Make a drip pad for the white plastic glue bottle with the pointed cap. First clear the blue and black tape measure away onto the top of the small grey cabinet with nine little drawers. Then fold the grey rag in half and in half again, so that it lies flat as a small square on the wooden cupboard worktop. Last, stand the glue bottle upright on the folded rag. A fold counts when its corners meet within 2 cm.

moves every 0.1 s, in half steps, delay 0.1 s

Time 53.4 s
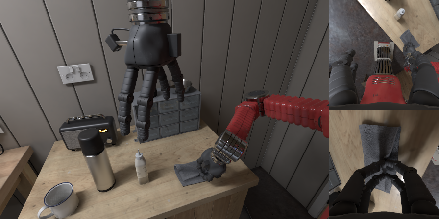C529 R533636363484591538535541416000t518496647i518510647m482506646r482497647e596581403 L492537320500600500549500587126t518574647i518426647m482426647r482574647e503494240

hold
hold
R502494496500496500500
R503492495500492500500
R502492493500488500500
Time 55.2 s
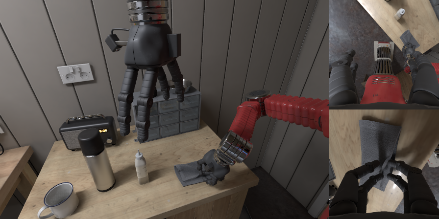C529 R533636361480591536544541420021t518481646i518517646m482515646r482490645e597581403 L492537320500600500549500587126t518574647i518426647m482426647r482574647e503494240

Rr500491501
Rr500491501
Rr500493501
hold
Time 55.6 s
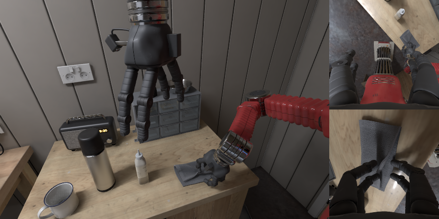C529 R533636361480591536544541420030t518477647i518523647m482523646r482480646e597581403 L492537320500600500549500587126t518574647i518426647m482426647r482574647e503494240

hold
hold
R502496493493506498500t500502500i500498500m500498500r500501500
R505496485485512495500t500503499i500495499m500496499r500505499
R507498475475518490500t500501500i500499500m500499500r500501500
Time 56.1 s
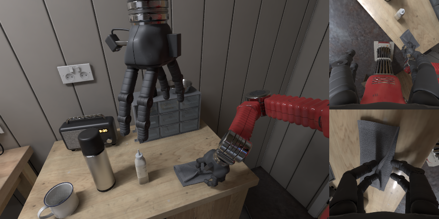C529 R534636360482593533542538418028t518478647i518522647m482522646r482478647e597581403 L492537320500600500549500587126t518574647i518426647m482426647r482574647e503494240

R508496469468520485500
R501486467463514482500i500501500
R492472470463500482500
R477460480470476484500
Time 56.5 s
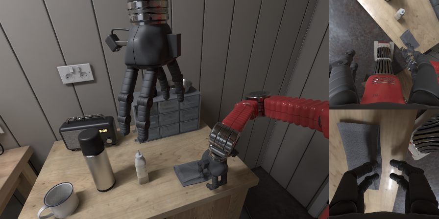C529 R535635353495599513536514408026t518478647i518521647m482521646r482480646e596582403 L492537320500600500549500587126t518574647i518426647m482426647r482574647e503494240

R465456493478454484500
R460472506488442489500
R461488516493438492500
R463498519498438494500
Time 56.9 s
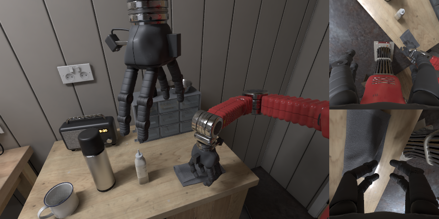C529 R528628352504600499564497423026t518478647i518521646m482521646r482479646e591579402 L492537320500600500549500587126t518574647i518426647m482426647r482574647e503494240

R462498520498438494500
R460498518498438494500
R459500520496436495500e468486491
R462498520497436497500
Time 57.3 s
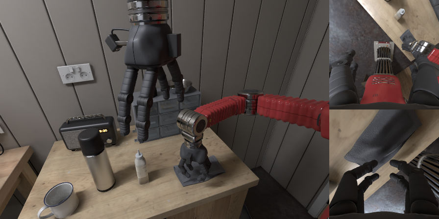C529 R520628356509600499590492457026t518478647i518521646m482521646r482479646e585577400 L492537320500600500549500587126t518574647i518426647m482426647r482574647e503494240

R462498520499438496500
R462498517499440496500
R462498517499440496500
R468498515497448497500
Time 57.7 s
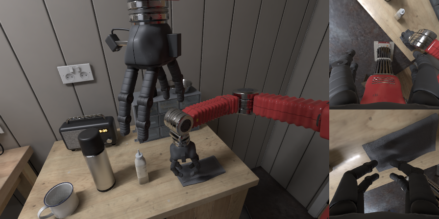C529 R512629360512599502599488499026t518478647i518521646m482521646r482479646e578575398 L492537320500600500549500587126t518574647i518426647m482426647r482574647e503494240

R476498513497458497500
R484498509499470498500
R488496505500480500500
hold
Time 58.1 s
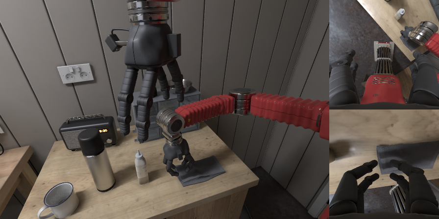C529 R507629363513599504595486527026t518478647i518521646m482521646r482479646e574574395 L492537320500600500549500587126t518574647i518426647m482426647r482574647e503494240

R500498500
R503498500500500500500
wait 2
R504516499t500502500i500499500m500499500r500501500
R507536502t500503499i500496499m500496499r500504499
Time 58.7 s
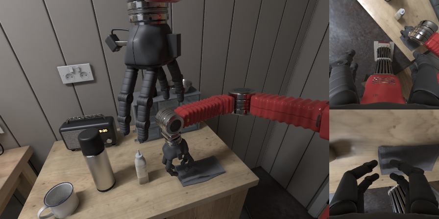C529 R506629363513599504595486529026t518478647i518521646m482521646r482479646e573573395 L492537320500600500549500587126t518574647i518426647m482426647r482574647e503494240

R510546502t500501500i500499500m500499500r500501500
R507538502
R504528499
R502520499r500499500
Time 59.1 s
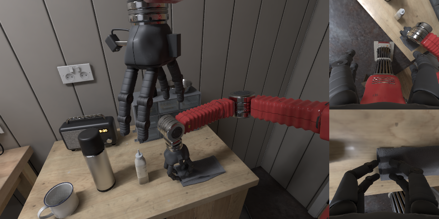C529 R507637363513599504595486529023t518480646i518519646m482520646r482481646e574577395 L492537320500600500549500587126t518574647i518426647m482426647r482574647e503494240

R502510499
Ri500501500
hold
R503504500
Rt500500501i500499501m500499501r500500501
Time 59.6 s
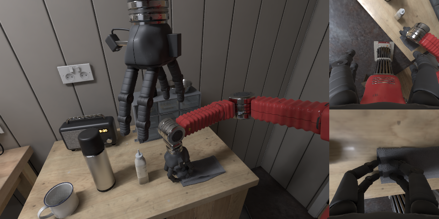C529 R507639363513599504595486529023t518481646i518520646m482520646r482481646e574578395 L492537320500600500549500587126t518574647i518426647m482426647r482574647e503494240

Rt500504500i500496500m500496500r500504500
hold
Rt500504500i500495500m500495500r500505500
Rt500504500i500495500m500495500r500504500
Ri500495500m500495500r500504500
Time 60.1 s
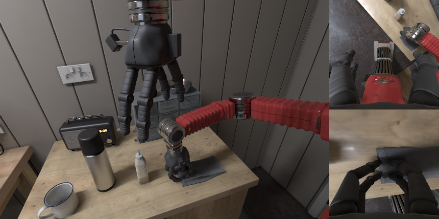C529 R508639363513599504595486529016t518485646i518518647m482518647r482485646e575578395 L492537320500600500549500587126t518574647i518426647m482426647r482574647e503494240

Rt500504500i500494500m500494500r500504500
Rt500504501m500494500r500504501
Ri500494500m500494500r500504501
Rt500504500i500494499m500494499r500505500
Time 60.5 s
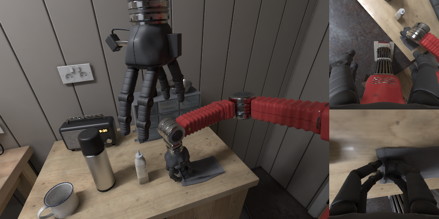C529 R508639363514599504595486529009t518490647i518515647m482514647r482489647e574578395 L492537320500600500549500587126t518574647i518426647m482426647r482574647e503494240

Rt500506500i500498499m500498499r500507499
Rr500507499
Rt500506499r500507499
Rt500506499i500498499m500499499r500507499
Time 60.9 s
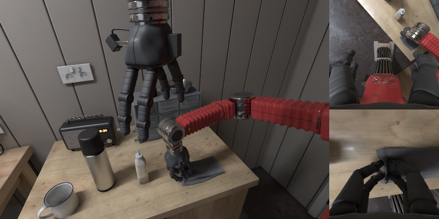C529 R508639363514599504595486529005t518495647i518515647m482515647r482494647e574578395 L492537320500600500549500587126t518574647i518426647m482426647r482574647e503494240

Rt500509496i500486495m500486495r500513494
Rt500517490i500473487m500473487r500525485
R503502500t500524484i500463479m500463479r500533476
R508486501498500507500t500523485m500464480
R514466504496500514500i500464480r500532477
R524444506496500520500
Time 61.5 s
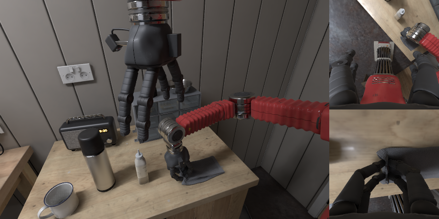C529 R508639363512599504595487529001t518497646i518514646m482514646r482496647e575578395 L492537320500600500549500587126t518574647i518426647m482426647r482574647e503494240

R531430508493500522500
R543426510491500526500
R557432517491500526500
R571448521491500529500
